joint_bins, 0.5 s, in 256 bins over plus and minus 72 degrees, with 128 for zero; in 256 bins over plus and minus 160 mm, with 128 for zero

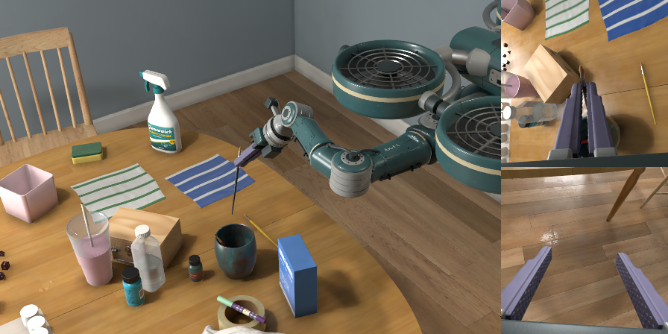R joints 5 35 -15 132 -122 77 -30, 308 -75 142, 34 63 -70, 92 -36 12, 80. L joints 89 98 -83 110 -119 64 8, 369 497 262, 59 34 -73, -2 -90 -44, 5. Torso joints 535. Camera -913 1193 1255, 72 -40 -57, -52 -85 -5

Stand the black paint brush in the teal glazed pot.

128 128 128 128 128 128 128 255 137 145 121 108 152 109 136 0 128
